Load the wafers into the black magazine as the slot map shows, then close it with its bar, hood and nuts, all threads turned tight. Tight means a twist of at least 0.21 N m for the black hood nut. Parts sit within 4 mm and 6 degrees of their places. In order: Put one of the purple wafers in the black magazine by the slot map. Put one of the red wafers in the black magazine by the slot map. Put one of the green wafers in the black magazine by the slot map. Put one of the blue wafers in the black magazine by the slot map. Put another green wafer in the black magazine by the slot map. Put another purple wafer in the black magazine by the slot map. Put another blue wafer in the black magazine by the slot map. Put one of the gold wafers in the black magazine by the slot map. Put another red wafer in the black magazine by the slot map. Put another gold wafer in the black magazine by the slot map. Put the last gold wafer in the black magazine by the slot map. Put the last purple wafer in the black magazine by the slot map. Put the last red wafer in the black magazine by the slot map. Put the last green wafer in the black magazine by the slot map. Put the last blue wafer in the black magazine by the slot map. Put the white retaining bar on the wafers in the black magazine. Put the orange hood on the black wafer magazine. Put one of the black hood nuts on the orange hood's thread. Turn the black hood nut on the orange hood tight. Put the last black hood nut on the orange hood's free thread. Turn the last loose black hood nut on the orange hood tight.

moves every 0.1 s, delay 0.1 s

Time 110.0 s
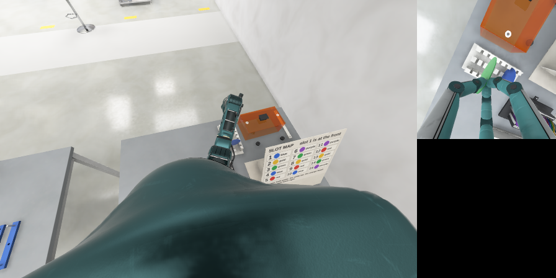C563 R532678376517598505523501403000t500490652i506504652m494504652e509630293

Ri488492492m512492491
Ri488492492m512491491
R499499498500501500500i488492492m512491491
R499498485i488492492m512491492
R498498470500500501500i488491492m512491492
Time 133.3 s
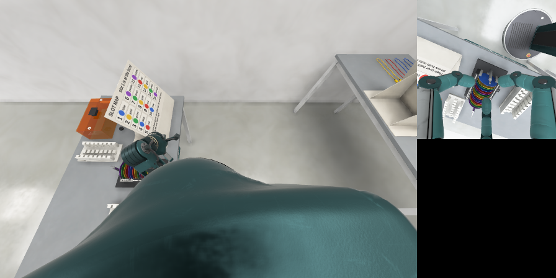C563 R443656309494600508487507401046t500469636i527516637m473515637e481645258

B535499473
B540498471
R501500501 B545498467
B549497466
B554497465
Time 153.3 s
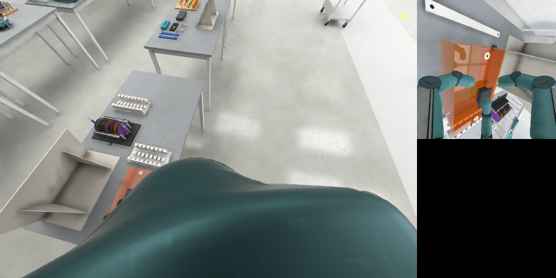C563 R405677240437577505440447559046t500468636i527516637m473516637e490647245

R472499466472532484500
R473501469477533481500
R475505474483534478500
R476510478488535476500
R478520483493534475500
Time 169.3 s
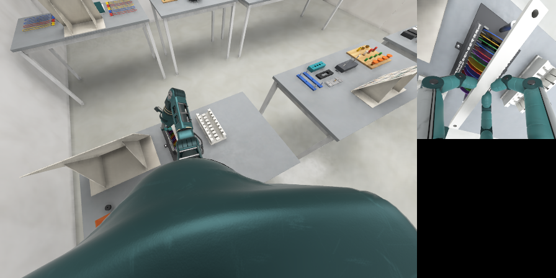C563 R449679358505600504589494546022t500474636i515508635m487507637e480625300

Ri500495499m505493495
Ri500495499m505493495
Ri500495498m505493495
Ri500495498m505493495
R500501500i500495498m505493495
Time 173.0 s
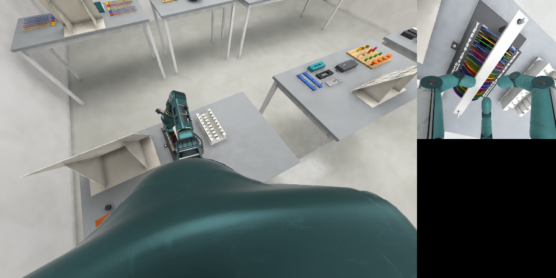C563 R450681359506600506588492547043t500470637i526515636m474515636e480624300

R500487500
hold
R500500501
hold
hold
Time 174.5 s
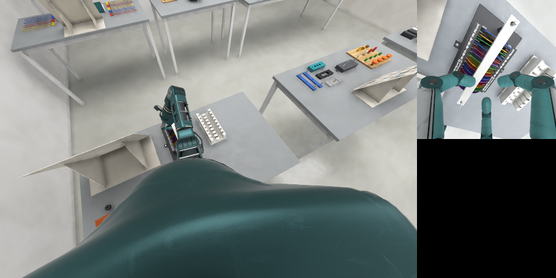C563 R450676359506600505588493547054t500465643i531518642m469518642e480624301

Rt500458506i534519507m467519507
Ri522513500m477513500
Rt500486498i513508498m487508498
hold
Rt500498500
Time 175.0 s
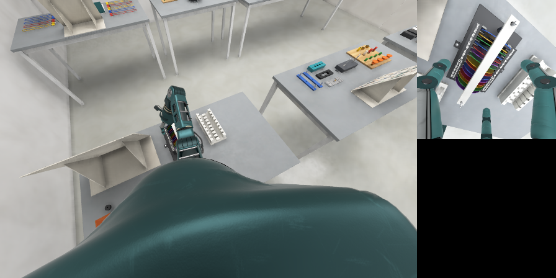C563 R450676359506600505588493547146t500418653i570540653m430540653e479624301

hold
R499500498502499501500t500506501i497498500m502499500
R496499487509495503500t500514500i492495500m507496500
R492499475517490506500t500512500i489494500m510494500
R490500467525483508500t500509500i490494500m510494500
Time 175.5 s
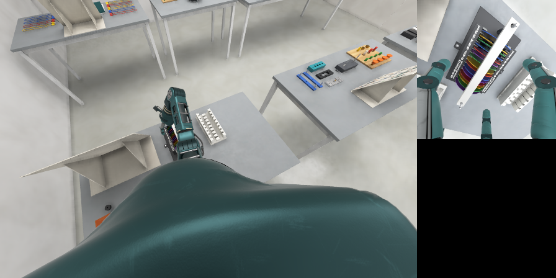C563 R449676357503599511587492549143t500421653i569540653m430541653e480628296

R491499465530476507500t500505500i490494500m509495500
R491499467531470503500t500505500i490494500m509495500
R491500469529467498500t500505500i490494500m509495500
R490500469527465493500t500506500i490494500m509495500
R489500468525465488500t500507500i490494500m509495500
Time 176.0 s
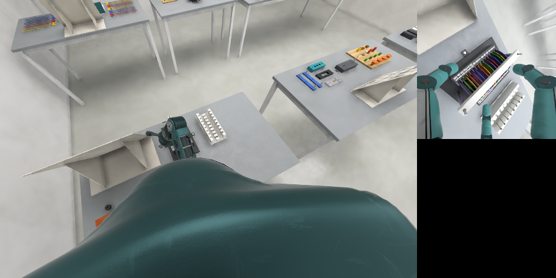C563 R443675341479581554558466574111t500434653i553531653m445532653e487644265

R488499467523465484500t500508500i490494500m510494500
R488499465522465482500t500508500i490494500m510494500
R488499465521465480500t500508500i490494500m510494500
R488499465520465479500t500508500i496497500m510494500
R487498465519465478500t500508500i496497500m505497500
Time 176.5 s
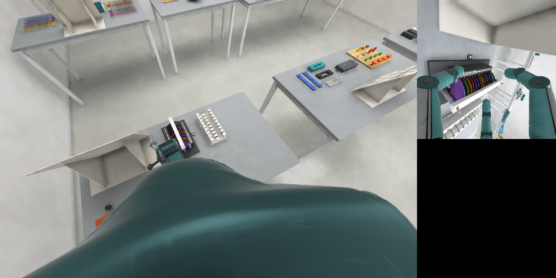C563 R437674323459563566492426567082t500445653i539523653m458524653e494647246

R487498465519466477500t500510500m504497500
R488498466519466477500t500501499m502499499
R488498466518465478500t500504499i492495498m509495498
R487498466518465478500t500504500i499499500m501499500
R487498466517465478500t500505500
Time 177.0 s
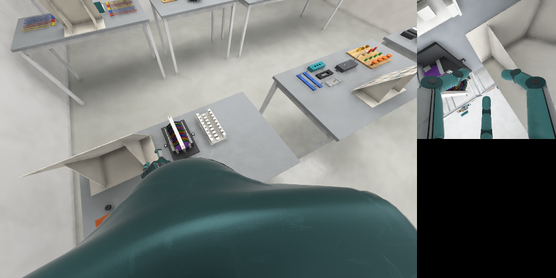C563 R430672304445562556432428512067t500453652i534520652m466520652e502646240

R487497467516465478500t500505500
R488497467515464477500
R487497468513463477500
R487497469512463477500
R487498469511463477500
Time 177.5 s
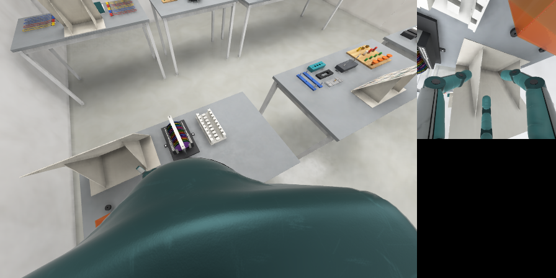C563 R423671285442573536424467444062t500460652i534520653m466520653e504646243

R487498469509462477500
R487498470508461477500
R487497470507461478500
R487498470506461479500
R487498470506460480500
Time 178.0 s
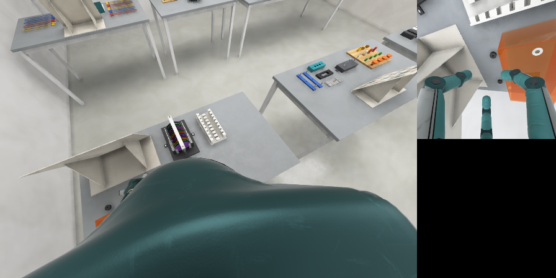C563 R416670268459590514476504403062t500460652i534520653m466520653e495647244

R488498470505458482500
R488498470504458483500
R487498469503457485500
R486499467502458487500
R485505463501462489500
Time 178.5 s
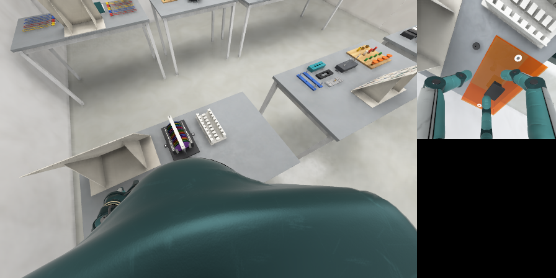C563 R410670251486599502553509415062t500460652i534520653m466520653e484646243

R485512461501469491500
R491519473500481494500
R497522488
R500515498
hold
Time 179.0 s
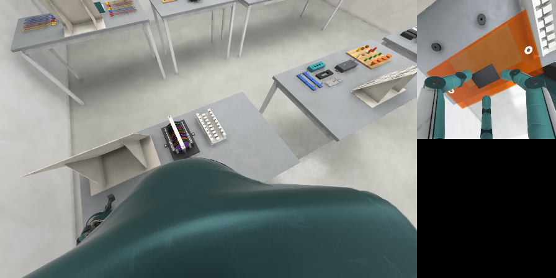C563 R405677236501600501586500448062t500460652i534520653m466520653e479645241

hold
hold
R499503500
R499507500
R500512501
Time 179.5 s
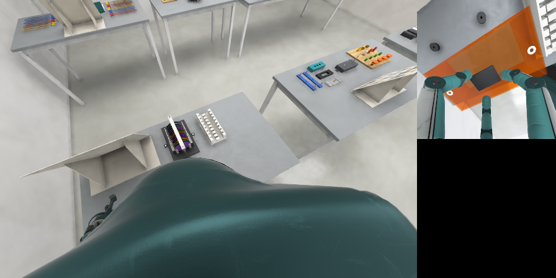C563 R405678236500600500585500448062t500460652i534520653m466520653e479645241

R500515501
R500515500
R500514500
R500509500
hold
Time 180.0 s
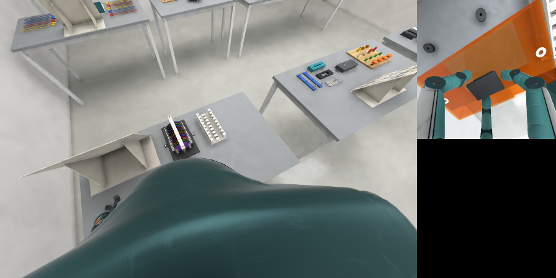C563 R404686236500600500585500448062t500460652i534520653m466520653e481646241

hold
hold
Rt500505500i495497500m505497500
R500500500500499500500
hold
Rt500505500i495497500m505497500
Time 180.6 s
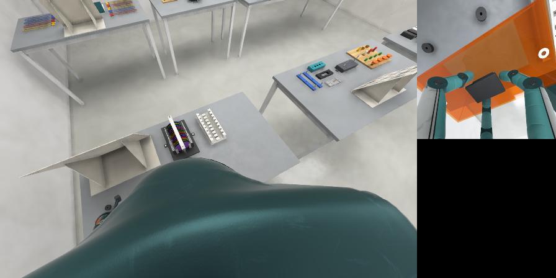C563 R404687236500600500586500448054t500464652i530517653m470518653e482646241

Rt500505500i495497500m505497500
Rm505497500
Rt500505500i495497500m505497500
Rt500505500i495497500m505497500
Ri499500500m505497500
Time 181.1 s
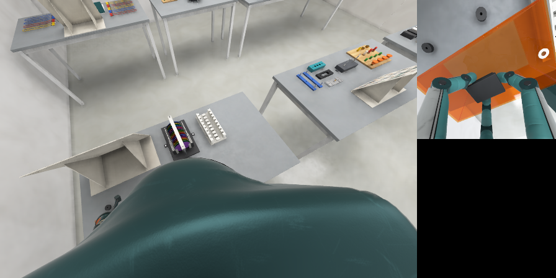C563 R404687236500600500586500448041t500471652i525514653m476514653e482646241

Rt500499500m505497500
Rt500501499i497498499m502499499
Rt500512496i484491493m513492493
R500500500t500522491i473484485m523486486
Ri474485486
R500496500t500518492i477486487
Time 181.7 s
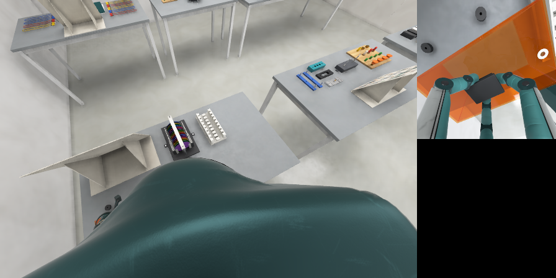C563 R405687236501600500586499448032t500475651i521512652m480511652e482646241

R500492500t500518492i476486487m524486486
R499485501500501501500
R500477503500502501500
R503471511500506500500
R507466523500511500500t500520491i473485484m527484483
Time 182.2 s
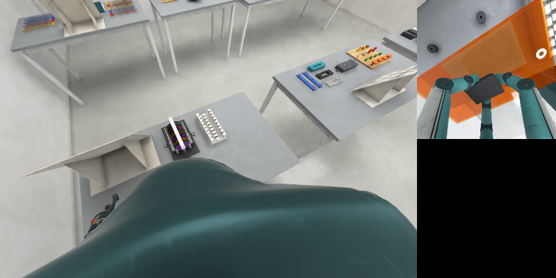C563 R405680237500600500584500446031t500476651i521512652m480511652e481645241

R513466533500515500500t500522489i471483481m530483480
R520470539500517500500t500523489i469482480m531482479
R526475541500517500500
R529479541501516500500
R530481540501516500500
